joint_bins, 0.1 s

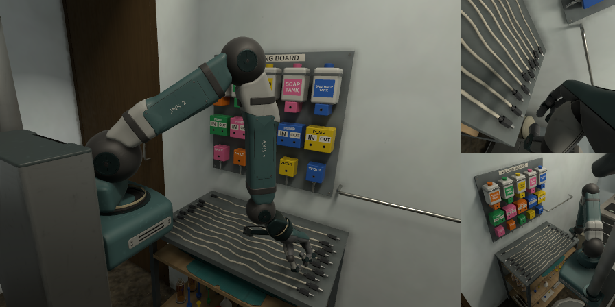R joints 48 47 128 -40 -41, 367 -363 83, -14 -44 -89, 96 -29 -1, 7, tips 18 32 107, 18 62 108, 6 44 74. Torso joints 803. Base. Camera -251 -489 591, 82 50 -28, 53 -85 3

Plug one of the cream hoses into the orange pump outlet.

128 138 125 120 126 18 128 128 128 128 128 128 128 128 128 128 128 128 128
